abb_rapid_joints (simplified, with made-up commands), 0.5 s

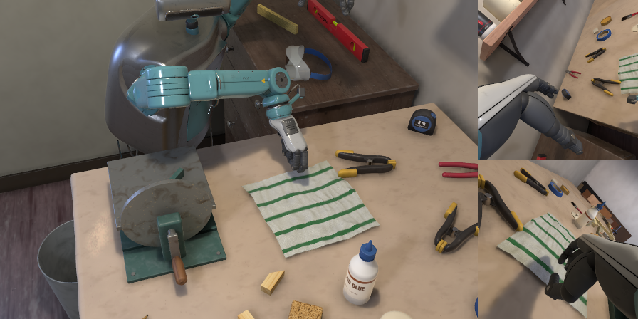R joints -23 141 48 115 83 -83 111, 559 -273 40, 2 -3 -100, 70 -71 3, 13, tips 17 28 107, 18 67 108, 6 43 74. L joints 159 -5 -82 40 94 -105 47, 534 -6 354, 0 0 -100, -100 0 0, 96, tips 15 12 123, 21 -106 124, 4 -106 125. Torso joints 137. Camera 784 -1177 902, -28 68 -67, 93 38 -1
T_ROB_R: MoveAbsJ [-23.0,140.7,47.8,115.4,83.4,-82.6,110.9], v10, fine, tool0;
T_ROB_R: g_MoveTo 12.6;
T_ROB_R: Set_thumb [17.4,27.5,106.9];
T_ROB_R: Set_index [17.7,66.6,107.9];
T_ROB_R: Set_middle [6.1,43.5,74.1];
T_ROB_L: MoveAbsJ [158.7,-5.0,-82.2,40.4,94.5,-104.9,46.8], v10, fine, tool0;
T_ROB_L: g_MoveTo 96.0;
T_ROB_L: Set_thumb [15.2,12.0,123.1];
T_ROB_L: Set_index [21.2,-105.7,124.2];
T_ROB_L: Set_middle [4.1,-106.2,125.3];
Set_torso [136.8];

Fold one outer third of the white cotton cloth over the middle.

T_ROB_R: MoveAbsJ [-26.1,138.0,49.8,118.3,80.0,-84.5,113.0], v40, fine, tool0;
T_ROB_R: g_MoveTo 12.7;
T_ROB_R: Set_thumb [17.5,27.4,106.9];
T_ROB_R: Set_index [17.7,66.8,107.9];
T_ROB_R: Set_middle [6.1,43.6,73.6];
T_ROB_L: MoveAbsJ [158.8,-5.1,-82.2,40.0,94.5,-105.0,46.7], v10, fine, tool0;
Set_torso [135.9];
